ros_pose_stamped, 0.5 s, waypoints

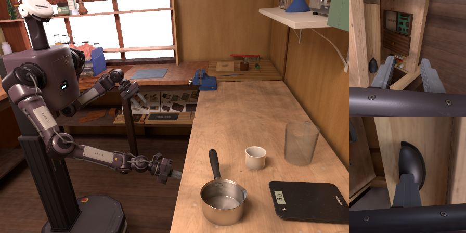R 697 -184 771, 95 -3 -31, 31 -1 95, 0. L 419 230 971, 58 0 -82, -82 1 -58, 40. Base. Camera 825 -1131 1514, -14 90 -42, 99 12 -7
right_pose: {position: {x: 0.6972, y: -0.1840, z: 0.7705}, orientation: {x: 0.580, y: 0.566, z: 0.408, w: 0.420}}
right_gripper: {position: 0.0000}
left_pose: {position: {x: 0.4192, y: 0.2298, z: 0.9708}, orientation: {x: -0.671, y: 0.677, z: -0.215, w: 0.214}}
left_gripper: {position: 0.0401}
base: {forward: 0.0000, left: 0.0000, turn_left: 0.000}

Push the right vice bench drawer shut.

right_pose: {position: {x: 0.7083, y: -0.1796, z: 0.7705}, orientation: {x: 0.577, y: 0.570, z: 0.412, w: 0.415}}
left_pose: {position: {x: 0.4201, y: 0.2299, z: 0.9703}, orientation: {x: -0.671, y: 0.677, z: -0.215, w: 0.213}}
base: {forward: -0.0001, left: 0.0000, turn_left: 0.000}
